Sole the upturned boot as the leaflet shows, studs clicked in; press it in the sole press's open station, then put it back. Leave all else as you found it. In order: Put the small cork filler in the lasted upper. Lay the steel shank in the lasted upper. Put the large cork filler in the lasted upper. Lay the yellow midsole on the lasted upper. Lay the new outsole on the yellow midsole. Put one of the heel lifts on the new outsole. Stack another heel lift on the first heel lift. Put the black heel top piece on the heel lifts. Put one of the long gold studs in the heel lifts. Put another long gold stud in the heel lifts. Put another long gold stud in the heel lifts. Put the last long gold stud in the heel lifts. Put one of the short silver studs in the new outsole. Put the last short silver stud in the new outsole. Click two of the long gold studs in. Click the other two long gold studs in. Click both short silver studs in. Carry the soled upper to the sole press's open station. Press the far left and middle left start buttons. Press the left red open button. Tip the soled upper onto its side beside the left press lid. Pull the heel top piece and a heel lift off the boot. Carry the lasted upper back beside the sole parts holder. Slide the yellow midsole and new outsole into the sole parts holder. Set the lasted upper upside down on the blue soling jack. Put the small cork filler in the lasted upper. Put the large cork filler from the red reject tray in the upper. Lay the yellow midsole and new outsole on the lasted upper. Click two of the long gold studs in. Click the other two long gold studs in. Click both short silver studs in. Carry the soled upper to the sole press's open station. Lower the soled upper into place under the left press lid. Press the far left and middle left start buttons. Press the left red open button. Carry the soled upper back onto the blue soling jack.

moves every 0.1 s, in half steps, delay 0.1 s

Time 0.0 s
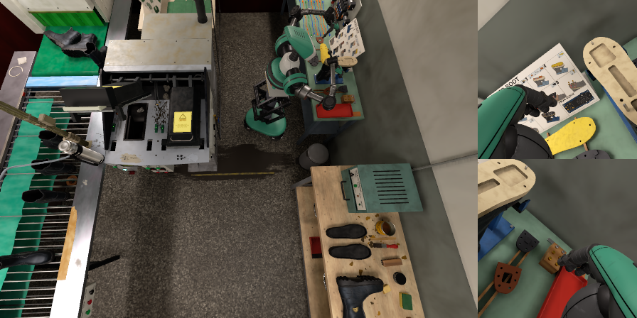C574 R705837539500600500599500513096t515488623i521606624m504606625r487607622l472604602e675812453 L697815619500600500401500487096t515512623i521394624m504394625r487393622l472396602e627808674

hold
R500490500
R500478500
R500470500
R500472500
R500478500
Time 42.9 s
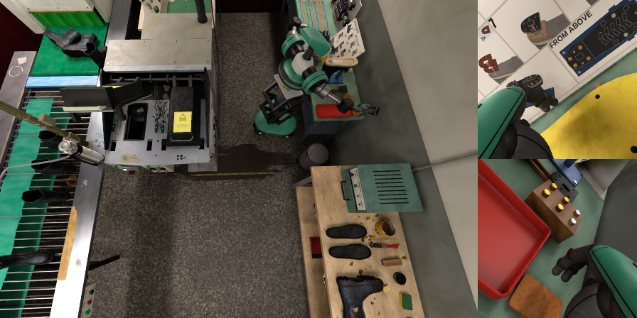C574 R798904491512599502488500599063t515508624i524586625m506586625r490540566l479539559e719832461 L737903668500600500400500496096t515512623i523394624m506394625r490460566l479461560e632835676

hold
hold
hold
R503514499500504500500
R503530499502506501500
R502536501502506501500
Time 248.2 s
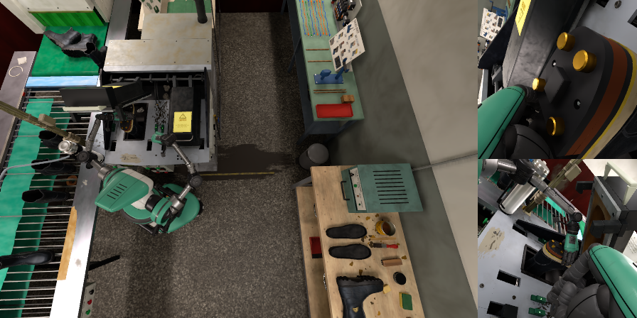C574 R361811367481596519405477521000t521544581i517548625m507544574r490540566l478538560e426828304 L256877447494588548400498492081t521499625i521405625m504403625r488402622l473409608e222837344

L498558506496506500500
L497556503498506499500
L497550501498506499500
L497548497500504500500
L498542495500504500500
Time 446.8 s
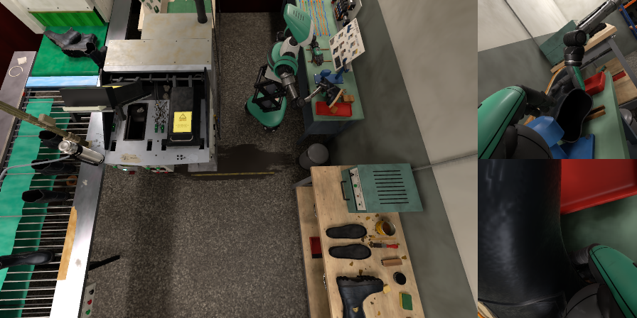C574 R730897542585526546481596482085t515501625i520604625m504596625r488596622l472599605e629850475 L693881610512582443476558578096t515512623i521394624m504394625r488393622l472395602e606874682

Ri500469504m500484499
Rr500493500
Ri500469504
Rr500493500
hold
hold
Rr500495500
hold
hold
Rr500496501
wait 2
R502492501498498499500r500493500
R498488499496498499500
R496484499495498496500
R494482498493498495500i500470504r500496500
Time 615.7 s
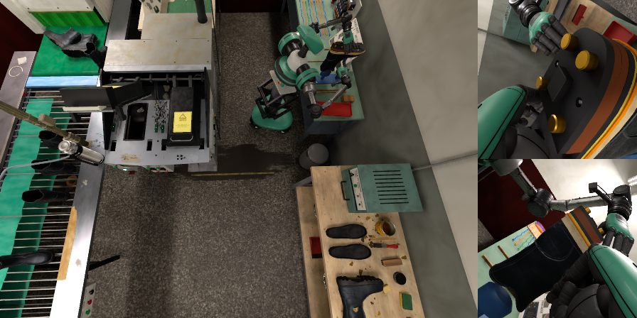C574 R719841550519579558472447580000t521544580i518547624m506544574r490540566l478539559e659837449 L731821597545589501497501600082t520498624i521402625m505401625r488400622l472406607e675836666

L466494558499474502500e460506551
L466494553497474501500t497444486i499530501
L466492553500474500500
L466492553500474500500
L466492553500474500500
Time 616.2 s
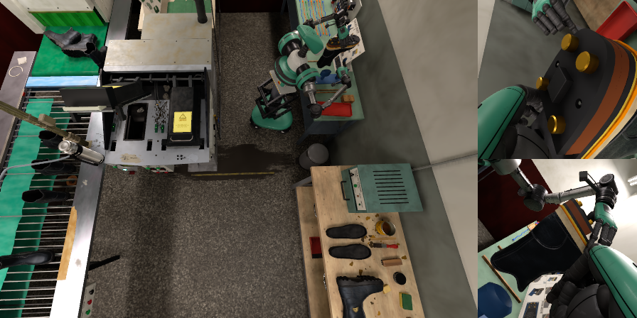C574 R719841550519579558472448580000t521544580i518547624m506544574r490540566l478539559e659836449 L723822612543589511474501597082t518498624i521402625m505401625r488400622l472406607e666838677

L466492553499474502500
L466492553499476502500
R499496502500498500500 L465490555500476500500
R512484520497492501500 L466492553500474500500
R529468542496486500500 L468492554500474500500
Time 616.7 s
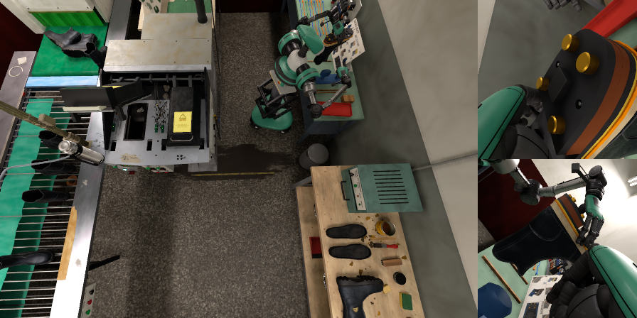C574 R719841551518579558471448580000t521544580i518547624m506544574r490540566l478539559e659836449 L715823627540590519453502588082t518498624i521402625m505401625r488400622l472406607e655839686

R541454566491482501500 L468494554499474502500
R543446582488480502500 L470492555499474502500
R536444594488480502500 L468492554500474500500
R525446598488480502500 L466492553500474500500
R513448602487482501500 L464492552500476500500e443496525
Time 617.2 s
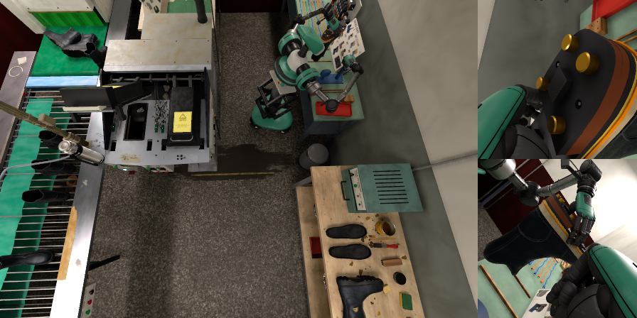C574 R728829570507584553459454579000t521544580i518547624m506544574r490540566l478539559e692835461 L707824641534590527434502575082t518498624i521402625m505401625r488400622l472406607e643840693

R502450604485484500500e595458607 L466490553498476499500
R490454606485486500500 L466492553499474502500t497444486
R481458607486488499500 L466492553499474502500
R472464607486490499500 L467492551500474500500
R465468604486490499500e533444608 L469490552500474500500
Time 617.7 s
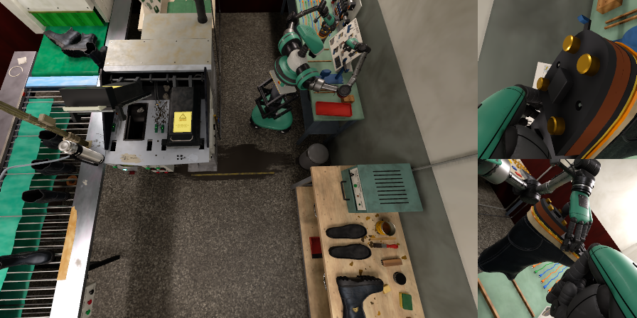C574 R727818597499591541449465578000t521544580i518547624m506544574r490540566l478539559e716826489 L699825656526591533419502558082t516498624i521402625m505401625r488399622l472406607e629839698

R458470601483492500500e517442608 L469492552500474500500
R455474596484494498500e507446606 L467492551500476500500
R459480583488494497500e499456590 L469490546500478500500
R467486560492496499500 L474490539500480500500t500444486
R482492529496498500500 L483490521500488500500
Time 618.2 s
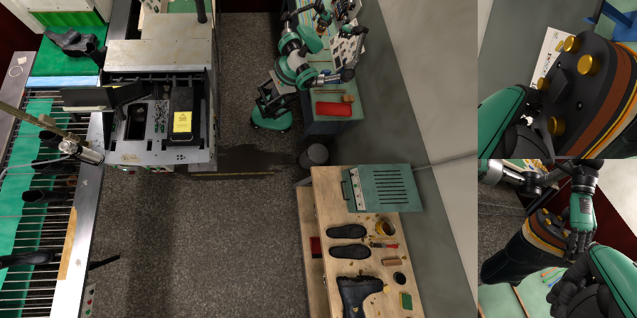C574 R716812621498596527443476579000t521544580i518547624m506544574r490540566l478539559e720812516 L692825670518591537408502540082t515498624i522402625m505401625r488399622l472406607e615838699

R493494506
hold
L498490493
hold
Lt501444486
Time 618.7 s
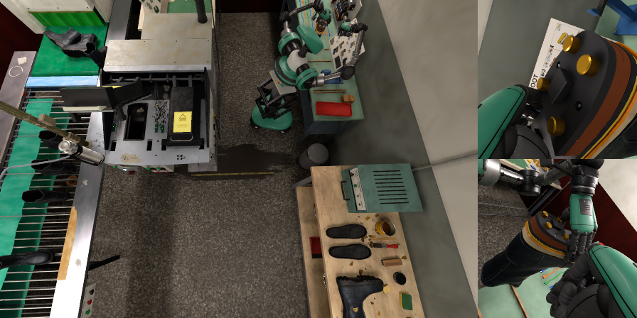C574 R715812623497597526443477579000t521544580i518547624m506544574r490540566l478539559e719810521 L691825672517591538407502536082t516498624i522402625m505401625r488399622l472406607e611838699

hold
hold
hold
B499498500
B497496501
B495493501
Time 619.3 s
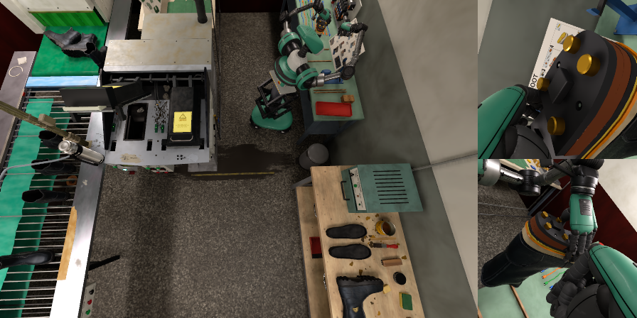C574 R715812623497597526443477579000t521544580i518547624m506544574r490540566l478539559e719810521 L691826672517591538407502536082t516498624i522402625m505401625r488399622l472406607e611838699

B493491501
B492489501
Lt502444486r499507501 B490487502
B488485502
B487482503
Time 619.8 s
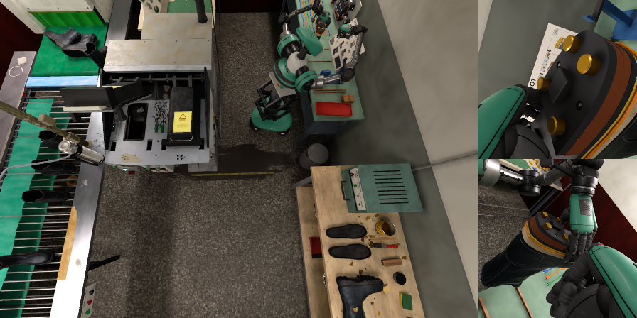C574 R713812617497597526442477578000t521544580i518547624m506544574r490540566l478539559e718810516 L688826666517591538407502536082t517498624i522402625m505401625r488399622l472406607e609838693

B485480503
B484478503
B482476503
B481473504
B479471504
